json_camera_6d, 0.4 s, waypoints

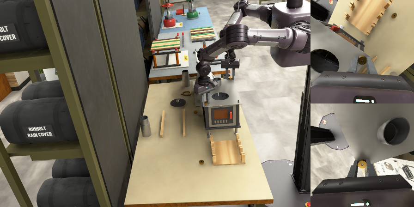R 484 -167 1890, 13 87 48, -94 -5 35, 25. L 283 -4 1655, 14 87 48, -89 32 -33, 25. Base. Camera 1061, -14 -87 -48
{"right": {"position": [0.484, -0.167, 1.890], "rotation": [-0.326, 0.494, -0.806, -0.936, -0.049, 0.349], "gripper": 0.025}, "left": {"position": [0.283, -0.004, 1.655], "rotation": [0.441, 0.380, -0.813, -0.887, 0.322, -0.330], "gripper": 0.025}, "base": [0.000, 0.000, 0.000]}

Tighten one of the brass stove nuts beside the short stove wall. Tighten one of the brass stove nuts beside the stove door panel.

{"right": {"position": [0.485, -0.167, 1.891], "rotation": [-0.811, 0.379, -0.447, -0.569, -0.328, 0.754], "gripper": 0.000}, "left": {"position": [0.283, -0.004, 1.654], "rotation": [-0.162, 0.496, -0.853, -0.977, 0.039, 0.208], "gripper": 0.000}, "base": [0.000, 0.000, 0.000]}
